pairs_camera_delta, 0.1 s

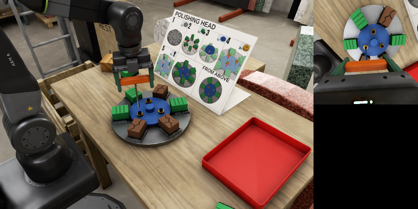R -69 -62 803, 7 77 63, 99 -14 6, 95. Base. Camera 631, -6 -77 -64

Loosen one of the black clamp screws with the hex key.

position x=+1 y=+14 z=+13 grip=-10 | base forward=+0 left=+0 turn_left=+0.0
